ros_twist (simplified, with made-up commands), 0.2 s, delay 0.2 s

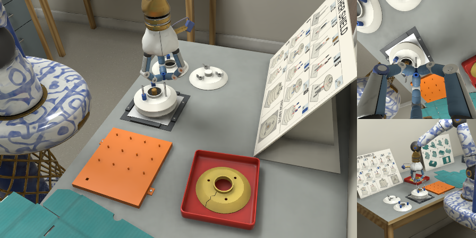R 435 146 110, 0 -1 -100, 46 -89 1, 8, tips 0 -12 132, 10 5 132, -11 6 132. Base. Camera 729 -473 614, -28 67 -69, 94 34 -6

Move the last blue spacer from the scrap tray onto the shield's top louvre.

twist: {linear: {x: 0.000, y: 0.005, z: -0.025}, angular: {x: 0.00, y: 0.00, z: 0.00}}
gripper: {position: 0.000}
thumb: {thumb_x: 0.000, thumb_y: 0.000, thumb_z: 0.000}
index: {index_x: 0.000, index_y: 0.000, index_z: 0.000}
middle: {middle_x: 0.000, middle_y: 0.000, middle_z: 0.000}
cmd_vel: {linear: {x: 0.000, y: 0.000}, angular: {z: 0.00}}
